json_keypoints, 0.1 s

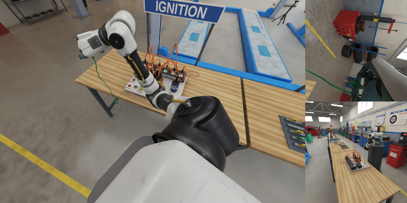R 544 -211 399, 83 -7 -55, 9 100 0, 2, tips 17 34 106, 18 57 108, 6 45 62, -10 43 56, -22 42 51. Base. Head -50 55. Camera 52 -57 664, 35 -44 -83, -76 -64 2
{"arm": {"points": [444.4, -201.9, 465.6, 543.0, -221.8, 399.2, 545.0, -199.8, 399.2], "thumb": [17.5, 34.0, 106.0], "index": [18.4, 57.2, 107.5], "middle": [6.3, 44.9, 62.4], "ring": [-10.0, 43.4, 55.5], "little": [-21.9, 42.0, 50.8]}, "base": [0.0, 0.0, 0.000], "head": [-0.871, 0.961]}

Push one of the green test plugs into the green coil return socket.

{"arm": {"points": [444.0, -202.3, 466.0, 542.6, -221.2, 399.5, 544.4, -201.3, 399.5], "thumb": [17.9, 37.3, 104.5], "index": [19.4, 50.3, 103.6], "middle": [6.3, 45.0, 62.3], "ring": [-10.2, 43.7, 55.3], "little": [-21.5, 42.0, 50.8]}, "base": [-23.7, -3.4, -0.022]}
